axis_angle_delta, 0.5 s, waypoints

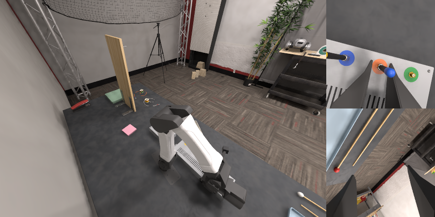R 363 -298 176, 74 4 -67, 37 81 46, 75. L 252 116 63, 53 12 -84, 21 -98 -2, 24. Camera -112 70 656, 44 63 -64, 82 -57 0

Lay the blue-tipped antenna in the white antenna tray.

right position: 0.0 0.0 0.0; rotation: 0.02 -0.17 -0.98 0.1
left rotation: -0.45 -0.37 0.81 0.8; gripper: 0.0
